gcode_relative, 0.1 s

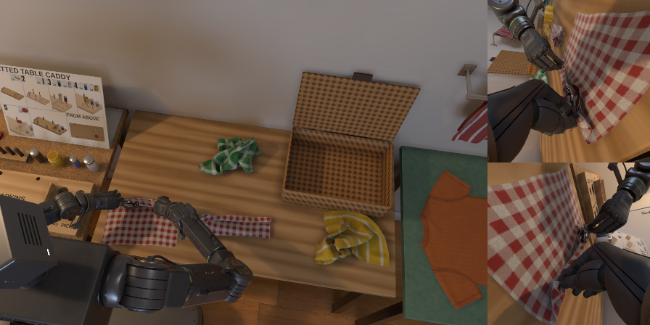R 424 -86 22, 50 1 -87, -2 100 -1, 0, tips 11 38 105, 19 42 105, 4 44 107, -10 38 102, -23 40 92. L 416 100 33, 50 0 -86, -12 99 -7, 0, tips 11 -36 104, 18 -43 106, 4 -44 107, -11 -39 103, -23 -40 92. Base. Camera -51 -435 1420, 45 6 -89, 15 -99 1

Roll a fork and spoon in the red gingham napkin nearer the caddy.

T1 G91 G1 X-0.5 Y-1.0 Z0.2
T1 M100 (thumb) -1.0 -5.5 3.5
T1 M100 (index) 0.8 5.0 2.7
T1 M100 (middle) -0.5 2.8 0.8
T1 M100 (ring) -0.5 1.2 0.1
T1 M100 (little) -0.5 2.0 0.0
T2 G91 G1 X-0.6 Y0.4 Z0.3
T2 M100 (thumb) -1.1 5.3 3.5
T2 M100 (index) 0.8 -3.9 2.1
T2 M100 (middle) -0.3 -2.8 1.2
T2 M100 (ring) 0.0 -1.6 0.4
T2 M100 (little) -0.6 -1.4 0.5
